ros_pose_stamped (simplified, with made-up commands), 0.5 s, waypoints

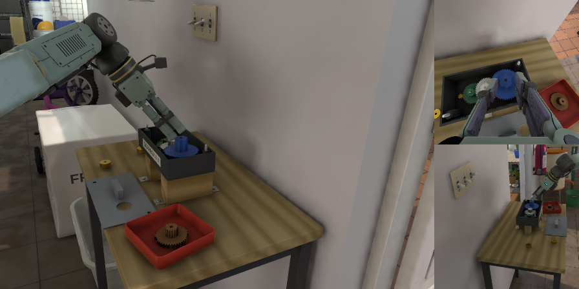R 705 -204 947, 54 -30 -78, -49 -87 -1, 34. Camera 263 -825 1214, 63 67 -38, 74 -67 3
pose: {position: {x: 0.7054, y: -0.2043, z: 0.9475}, orientation: {x: 0.914, y: -0.239, z: 0.318, w: 0.080}}
gripper: {position: 0.0338}

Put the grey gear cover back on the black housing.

pose: {position: {x: 0.6395, y: -0.1733, z: 0.9261}, orientation: {x: 0.838, y: -0.514, z: 0.158, w: 0.092}}
